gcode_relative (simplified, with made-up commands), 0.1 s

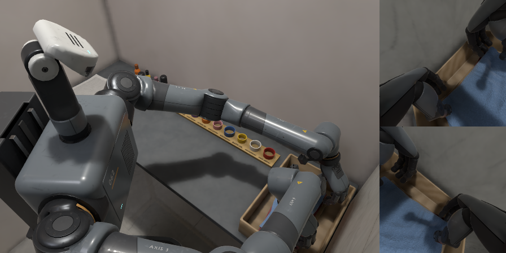R 603 -16 86, -13 10 -99, 79 -60 -16, 33, tips 17 22 123, 26 72 124, 6 72 124, -15 72 121. L 714 108 87, -12 11 -99, -66 74 17, 33, tips 16 -22 124, 26 -72 125, 6 -72 124, -15 -72 121. Base. Camera 344 -403 933, -7 69 -72, 100 6 -4

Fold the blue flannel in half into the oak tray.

T1 G91 G1 X-1.2 Y0.3 Z1.5 A-0.1 B-0.4 C0.4 S39.7
T1 M100 (thumb) 0.0 -1.5 0.0
T1 M100 (index) 0.1 1.1 0.0
T1 M100 (middle) 0.0 1.1 0.0
T1 M100 (ring) -0.1 1.7 0.0
T2 G91 G1 X-2.0 Y1.4 Z1.6 A-0.2 B-0.2 C0.7 S38.0
T2 M100 (thumb) -0.1 1.5 0.0
T2 M100 (index) 0.2 -1.7 0.0
T2 M100 (middle) 0.0 -1.2 0.0
T2 M100 (ring) -0.1 -1.1 -0.1
